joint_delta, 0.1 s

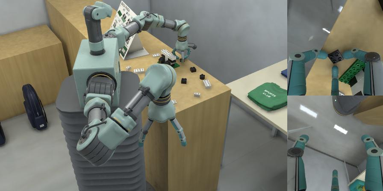R joints 170 81 -131 117 -136 165 117, 278 -441 1291, 0 0 -100, 89 46 0, 142, tips 0 -82 147, 71 41 147, -71 41 147. L joints 91 63 -122 51 -91 78 -129, 475 631 955, 0 0 -100, 0 -100 0, 42, tips 0 30 132, 25 -15 133, -25 -15 133. Torso joints 481. Base. Camera 240 -1233 2048, -2 80 -59, 100 -2 -5

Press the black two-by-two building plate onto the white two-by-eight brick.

R501500499500499501499500 L493498503498504494501501i500500499m500500500 B500500500
